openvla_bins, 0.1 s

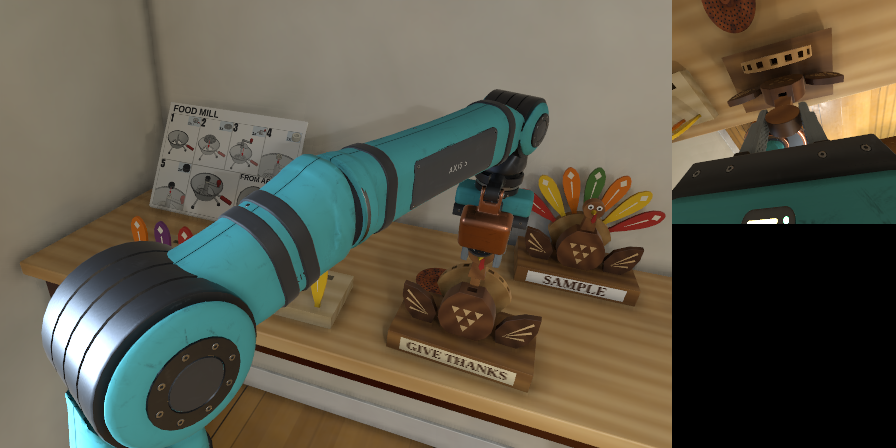R 241 52 770, -3 88 48, 92 22 -34, 41. Camera 606, 4 -88 -48

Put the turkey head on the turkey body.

128 128 128 128 128 128 71
